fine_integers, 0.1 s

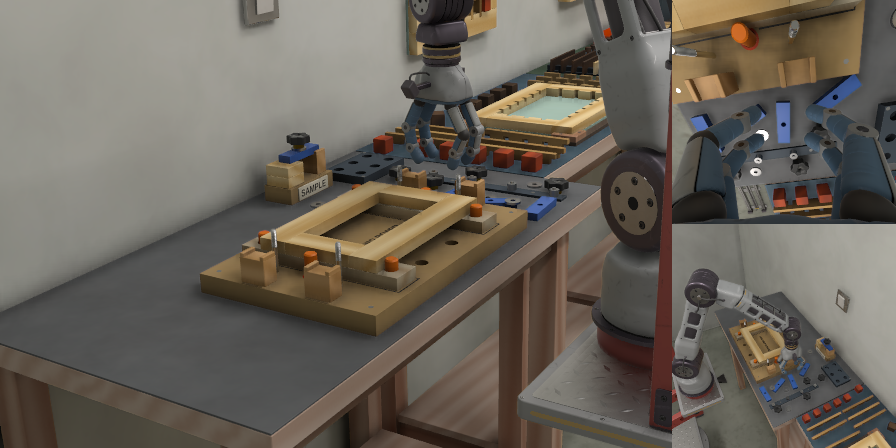R 740 -207 55, 0 1 -100, 99 -13 0, 49, tips 19 -32 146, 18 32 147, -18 32 146, -18 -33 147. Base. Camera -60 1215 531, 55 -77 -34, -82 -57 -5
74019,-20665,5515,-23616,-20644,-59,4883,1873,-3243,14632,1842,3239,14658,-1842,3241,14636,-1842,-3274,14659,0,0,0

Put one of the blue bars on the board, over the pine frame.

73822,-21920,2715,-23676,-20565,34,4855,1872,-3190,14686,1842,3225,14587,-1842,3227,14565,-1842,-3263,14665,9,-2,0
